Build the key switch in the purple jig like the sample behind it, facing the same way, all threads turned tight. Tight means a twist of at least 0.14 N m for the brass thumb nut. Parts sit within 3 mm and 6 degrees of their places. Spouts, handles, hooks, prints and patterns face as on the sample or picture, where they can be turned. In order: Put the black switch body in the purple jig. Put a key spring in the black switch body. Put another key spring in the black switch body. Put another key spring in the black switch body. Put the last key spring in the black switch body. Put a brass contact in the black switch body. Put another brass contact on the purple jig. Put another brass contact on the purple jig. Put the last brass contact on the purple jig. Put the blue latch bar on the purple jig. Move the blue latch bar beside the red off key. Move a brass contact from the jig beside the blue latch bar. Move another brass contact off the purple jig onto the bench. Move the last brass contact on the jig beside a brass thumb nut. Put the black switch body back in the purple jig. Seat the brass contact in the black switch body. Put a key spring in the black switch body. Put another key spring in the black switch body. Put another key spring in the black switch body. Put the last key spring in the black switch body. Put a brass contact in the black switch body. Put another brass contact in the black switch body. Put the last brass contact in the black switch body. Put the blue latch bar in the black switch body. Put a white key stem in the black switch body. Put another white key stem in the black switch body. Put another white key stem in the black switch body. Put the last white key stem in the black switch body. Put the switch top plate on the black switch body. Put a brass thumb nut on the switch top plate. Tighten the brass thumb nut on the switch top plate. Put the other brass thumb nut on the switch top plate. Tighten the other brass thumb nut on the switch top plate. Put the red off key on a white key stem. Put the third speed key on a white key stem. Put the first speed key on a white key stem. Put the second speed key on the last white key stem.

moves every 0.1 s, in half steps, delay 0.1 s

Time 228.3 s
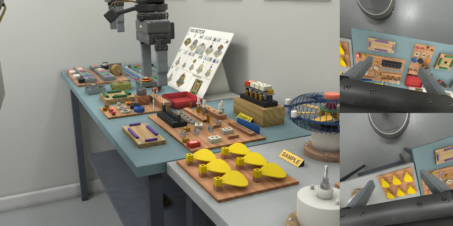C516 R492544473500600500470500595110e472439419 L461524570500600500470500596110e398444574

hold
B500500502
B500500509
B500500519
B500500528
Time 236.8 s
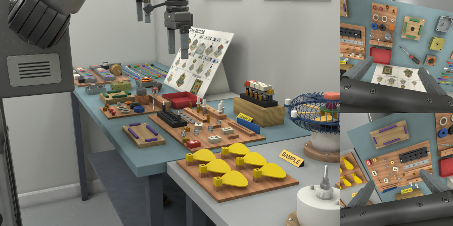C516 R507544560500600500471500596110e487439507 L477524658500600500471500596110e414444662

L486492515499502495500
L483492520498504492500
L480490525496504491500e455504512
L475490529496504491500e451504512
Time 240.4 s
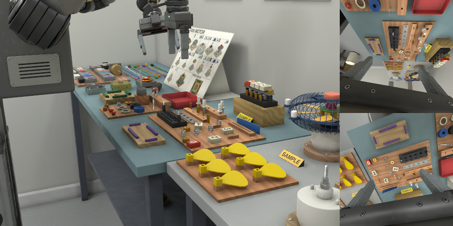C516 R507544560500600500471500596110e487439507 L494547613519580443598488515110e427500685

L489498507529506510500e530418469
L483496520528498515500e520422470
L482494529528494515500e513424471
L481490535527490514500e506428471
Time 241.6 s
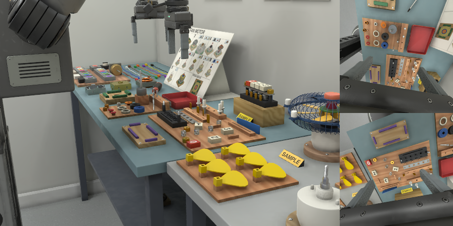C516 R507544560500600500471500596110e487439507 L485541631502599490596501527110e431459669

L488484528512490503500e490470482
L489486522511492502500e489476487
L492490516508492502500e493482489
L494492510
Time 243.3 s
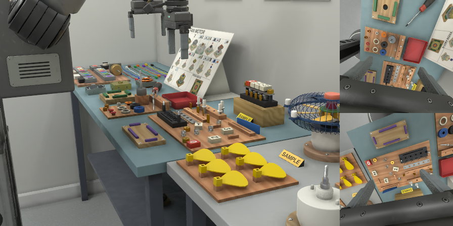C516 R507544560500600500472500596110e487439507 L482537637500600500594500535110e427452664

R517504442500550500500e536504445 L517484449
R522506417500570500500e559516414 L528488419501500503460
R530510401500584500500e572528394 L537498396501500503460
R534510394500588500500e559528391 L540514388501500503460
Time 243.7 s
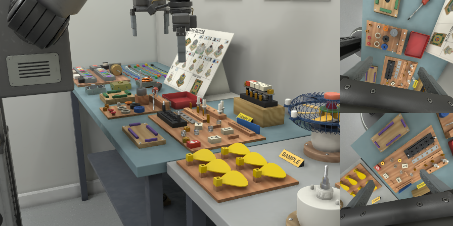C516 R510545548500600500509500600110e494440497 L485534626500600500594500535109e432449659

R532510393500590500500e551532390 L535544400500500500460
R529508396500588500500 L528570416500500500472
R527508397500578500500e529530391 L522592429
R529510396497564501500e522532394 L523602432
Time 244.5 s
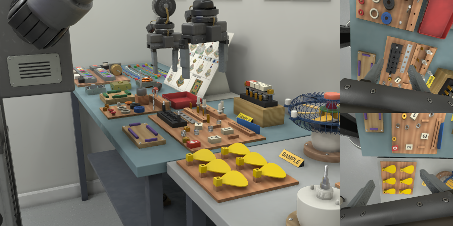C516 R523549504500600501582500557110e508454451 L497566593499600500593501536060e466462639

R530510389e484540403 L515596453
R529508398 L512588461
R523506420 L508566475
R515504448 L506542487
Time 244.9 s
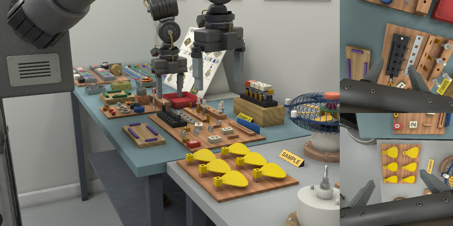C516 R529551483500600501582500557110e505462431 L500584584499600500593501535060e478477630

R506500475 L502520497
R501498494
hold
hold
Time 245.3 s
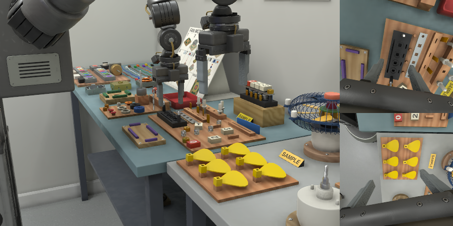C516 R530552478500600501582500557110e503464425 L500588583499600500593501536060e480482628

hold
L500508500e501500494
L500518500
L500530500
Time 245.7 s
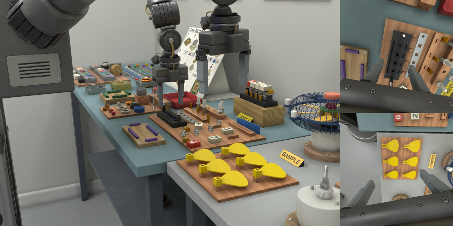C516 R530552478500600500582500557110e503464425 L500589583499600500594501535060e480482628

L500538500
R500500500 L499542502
L500538500501500498500
L498526499
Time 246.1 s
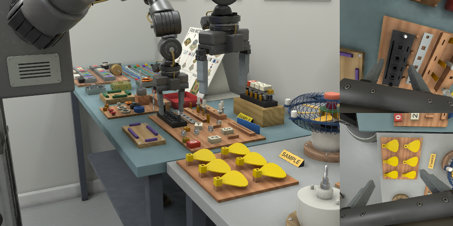C516 R530552478500600500582500557110e503464425 L500597583499600500593501536060e482487627

L498514499
hold
hold
L500500500500500500460
L500500500500500500460
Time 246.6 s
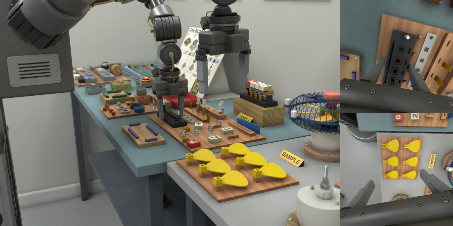C516 R530552478500600500582500557110e503464425 L500600583500600501593500535060e483490626

L500500500500500500460
L500498500500500500460
L500498500500500500490
L500498500500500500490
L500498500500500500490
hold
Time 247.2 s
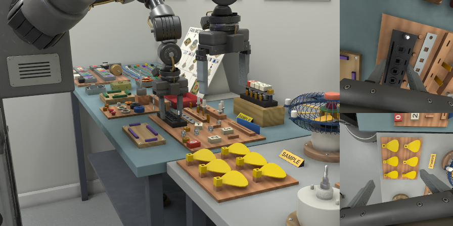C516 R530552478500600500582500557110e503464425 L500599583500600501593500535050e483490626

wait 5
L499498502
hold
hold
hold
L498494499
L498484499
L498462499500504500500
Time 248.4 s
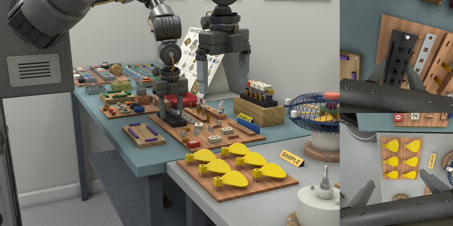C516 R530552478500600500582500557110e503464425 L500599583500600501593500535050e483490626

L495444497500512500500e487452502
L491440488500536500500e487442490
L484448476499560502500e490448482
L479466466499586502500e496460472
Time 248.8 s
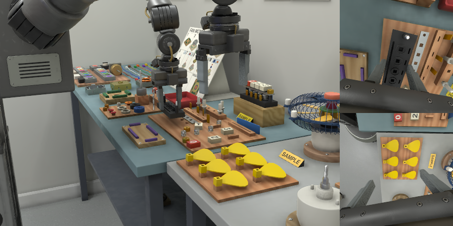C516 R530552478500600500582500557110e503464425 L499590582500600501597500525050e481482626

L475482461500604500500e501472463
L473496460498612499500e504480458
L471504459498614499500
L471506459500614500500
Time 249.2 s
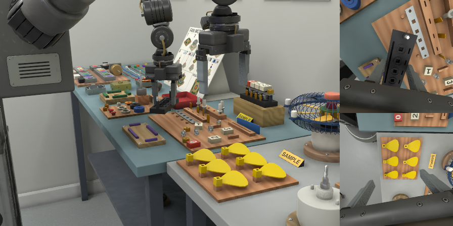C516 R530552478500600500582500557110e503464425 L495586575500600500591500459050e481476619

L469508458500616500500
L470508456499616502500e507494450
L472510457499614502500e505492447
L471510459500614500500
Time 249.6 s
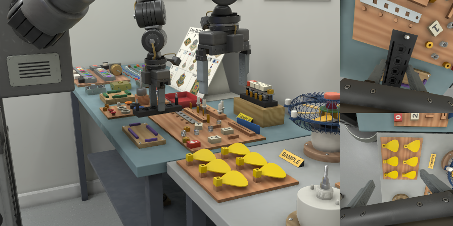C516 R530552478500600500582500557110e503464425 L489587566500600500534500406050e482474610

L471510459498614499500e508516463
L469510458498616499500e510520469
L470512461500614500500e512526472
L474514463500608500500e512530470
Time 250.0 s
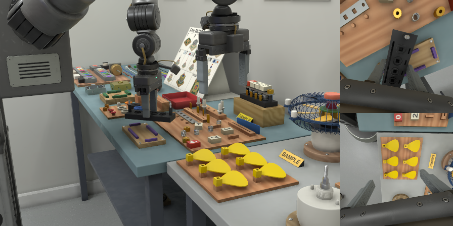C516 R530552478500600501582500557110e503464425 L483590558500600500457500410050e484476602

L477514465500596500500e509524470
L483514473500570500500e508526479
L489510484500544500500e509530494
L494506494499520502500
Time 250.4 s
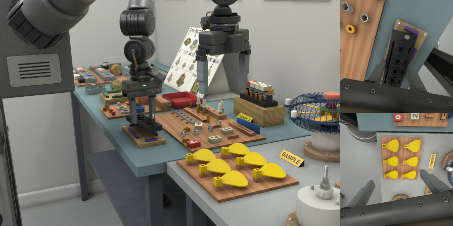C516 R530552478500600501582500557110e503464425 L478593551500600500411500455050e486481596

L498502499500508500500
L499500502500502500500
hold
hold
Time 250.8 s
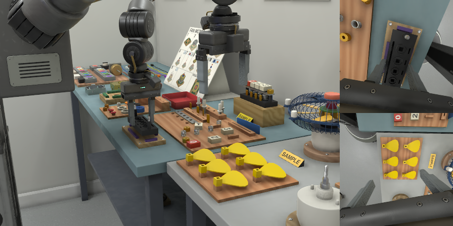C516 R531552478500600500582500557110e503464425 L478594550500600500407500464050e487484596

L500502500
L500508500
L500514500
L500516500
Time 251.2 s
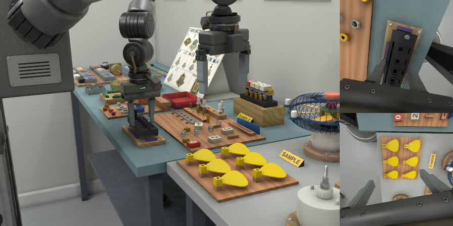C516 R530552478500600500582500557110e503464425 L478594550500600500407500464050e487485596

L500514500e505522503
L498512499e506524506
L500508500
L500502500498500499500
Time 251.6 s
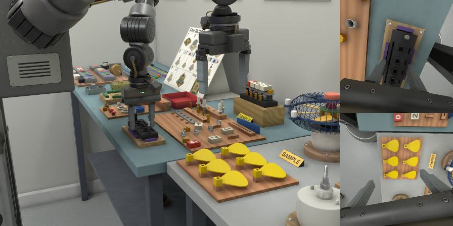C516 R530552478500600501582500557110e503464425 L478597550500600500407500464050e488489596

hold
hold
hold
L500500500500500500510
L500500500500500500505
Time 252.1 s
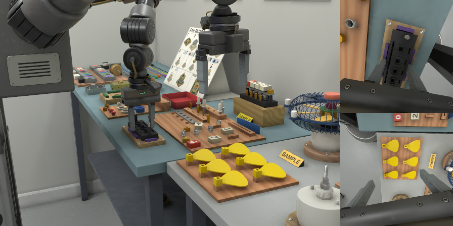C516 R530552478500600501582500557110e503464425 L478598550500600500407500464050e488490597

hold
hold
hold
hold
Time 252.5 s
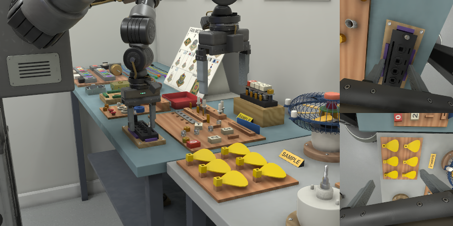C516 R530552478500600500582500557110e503464425 L478598550500600500407500464055e488490597

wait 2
L500494500
L504486500
L524474496
L549466492502500501472
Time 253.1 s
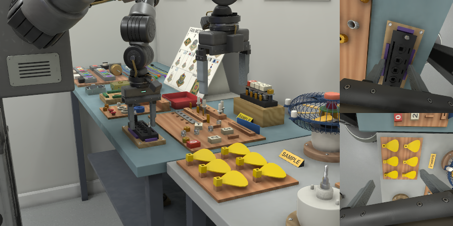C516 R530552478500600500582500557110e503464425 L478596550500600500407500464055e488489597

L583464487
L605470482
L610484481
L602498483
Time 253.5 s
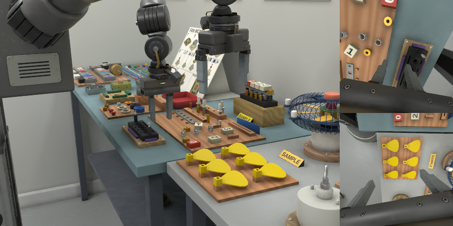C516 R530552478500600500582500557110e503464425 L495590547499600500407499464034e487484597

L574510486
L545512492
L518510497
hold
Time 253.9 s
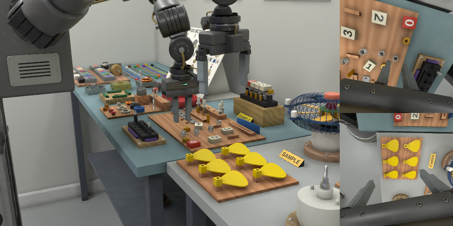C516 R531552478500600500582500557110e503464425 L509591544499600500407499464027e487487592

hold
hold
hold
L500506500
L501516498e503518502
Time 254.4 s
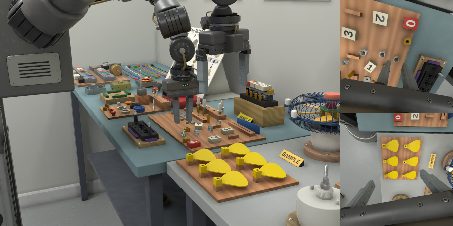C516 R530552478500600500582500557110e503464425 L509592545499600500407500464027e487488592

L501528498e507536504
L500534500e508544510
L499534502e507542507
L500530500
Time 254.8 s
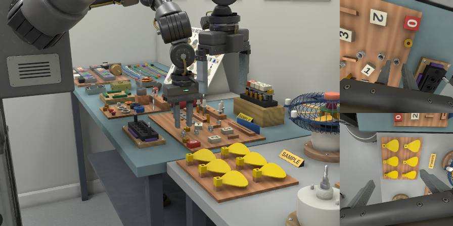C516 R530552478500600501582500557110e503464425 L509596544499600500407500464027e489494592

L498522499
L498512499
hold
hold
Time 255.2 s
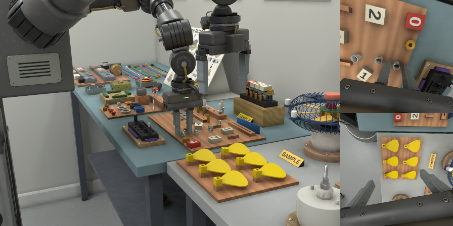C516 R530552478500600500582500557110e503464425 L509601544499600500407500464027e489498592

L500500500500502500473
hold
hold
hold
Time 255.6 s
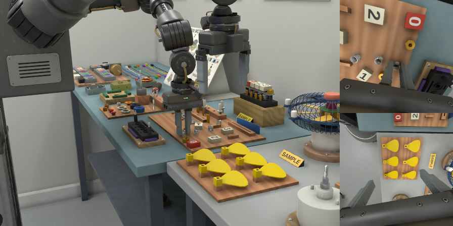C516 R530552478500600500582500557110e503464425 L509601544500600500406500465016e489498592

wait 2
L499494502
L499488502
L495472501
L487458502
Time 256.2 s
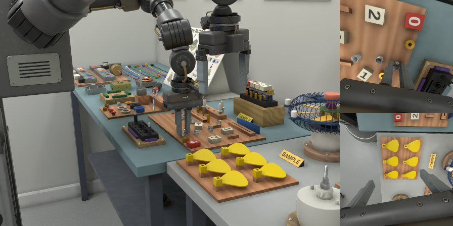C516 R530552478500600501582500557110e503464425 L509600544500600500406500465016e489497592

L466452502
L440458503
L416472507
L402486508502498501500
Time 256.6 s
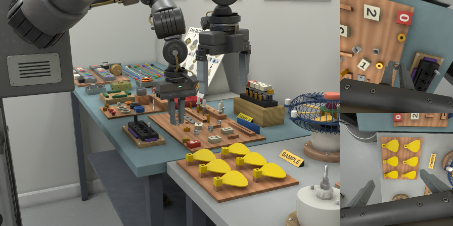C516 R530552478500600501582500557110e503464425 L503592545500600500406500465016e488491596

L402502508
L413512508
L439514505e501508494
L464514501e501504494
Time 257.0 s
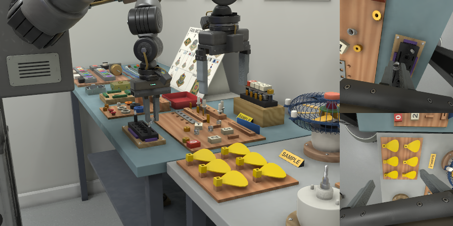C516 R530552478500600501582500557110e503464425 L484591546500600501407500464016e488490598

L483508501
L495504501
hold
hold
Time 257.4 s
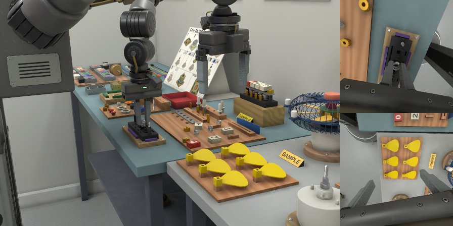C516 R530552478500600501582500557110e503464425 L479593547499600501407500464016e488491597

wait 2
L500504500
L500506500
L500510500498500499500
L500510500
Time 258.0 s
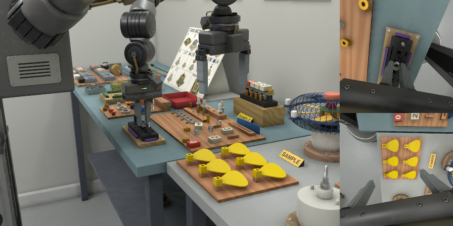C516 R530552478500600500582500557110e503464425 L479594547499600501407500464016e488491597

L500510500
L500508500
hold
hold
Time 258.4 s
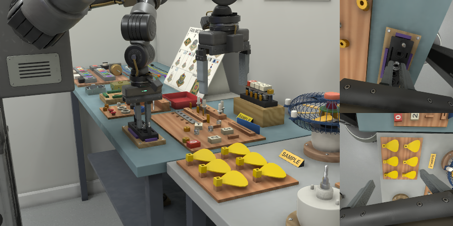C516 R530552478500600500582500557110e503464425 L479596547500600500407500464016e489493597

hold
L500500500500500500510
L500500500500500500506
hold
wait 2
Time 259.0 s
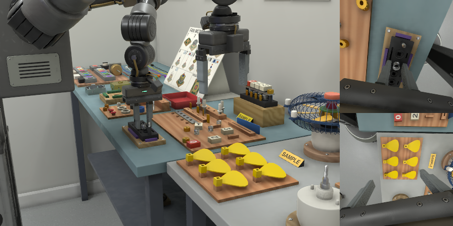C516 R530552478500600500582500557110e503464425 L479596547500600500407500464022e489493597

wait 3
L500496500
L500488500
L502468501
L509452501
